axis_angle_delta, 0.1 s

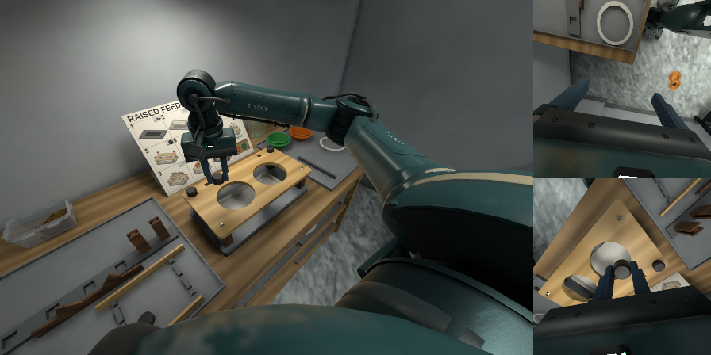R 473 -148 207, 0 0 -100, 33 94 0, 29. L 242 413 278, 1 0 -100, -98 -18 -1, 110. Base. Head -34 42. Camera 99 -47 535, 62 -41 -67, -56 -83 0

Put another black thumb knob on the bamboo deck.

right position: -1.1 0.8 -1.3; rotation: 0.00 0.00 1.00 6.4; gripper: 0.0
left position: 0.0 0.0 0.0
base: 0.0 0.0 0.0
